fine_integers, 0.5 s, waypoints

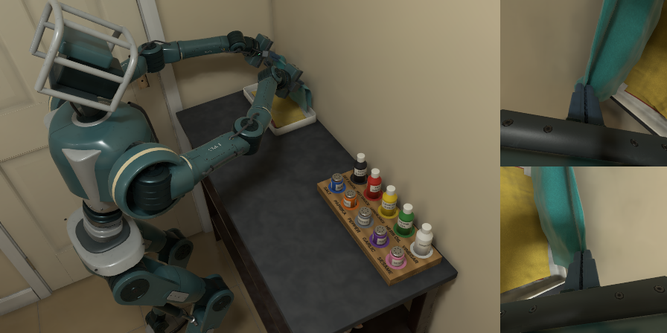R 743 59 951, 77 22 -60, 63 -16 76, 2. L 787 243 961, 78 -4 -63, -62 14 -77, 2. Base. Camera -150 -1011 1897, 37 62 -69, 80 -60 -11
74303,5913,95119,18068,17155,11081,170,78685,24348,96091,-15402,18177,-7830,179,0,0,0

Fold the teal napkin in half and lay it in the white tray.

73248,5958,91975,18273,17364,10982,0,77673,24464,92824,-15525,18402,-7512,0,5,8,-2
